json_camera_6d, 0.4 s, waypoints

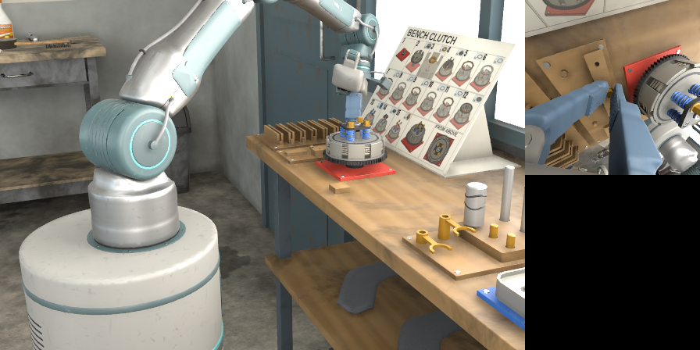R 209 -89 1538, -6 100 -2, -23 -3 -97, 9. Base. Camera 437, -3 -95 -31
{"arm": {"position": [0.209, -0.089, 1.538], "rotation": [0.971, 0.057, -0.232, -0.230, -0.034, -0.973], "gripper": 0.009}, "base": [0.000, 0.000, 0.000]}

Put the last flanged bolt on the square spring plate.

{"arm": {"position": [0.200, -0.151, 1.487], "rotation": [0.985, -0.070, 0.158, 0.155, -0.054, -0.986], "gripper": 0.000}, "base": [0.000, 0.000, 0.000]}
